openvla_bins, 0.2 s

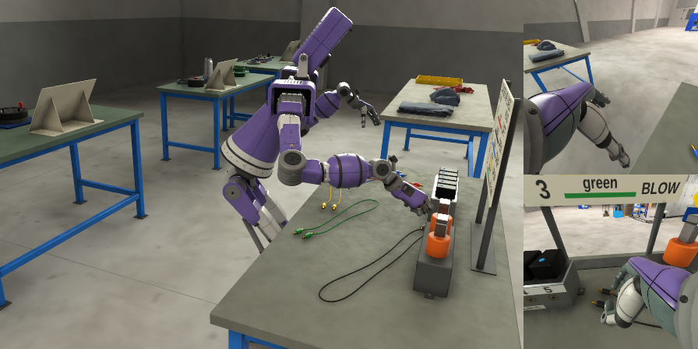R 544 124 1596, 37 65 66, 71 26 -65, 13, tips 17 27 107, 17 66 108, 6 43 75, -10 40 66. L 552 -254 2321, 28 96 -7, -80 19 -57, 96, tips 15 12 123, 21 -106 124, 4 -106 125, -13 -107 122. Base. Camera 739, 3 -94 -35

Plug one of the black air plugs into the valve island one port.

131 149 130 123 126 134 33 128 128 128 128 128 128 128 128 128 128 128 128 128 128 128 128 128 128 255 128 128 128 128 128 128 128 128 128 128 128 128 128 128 128
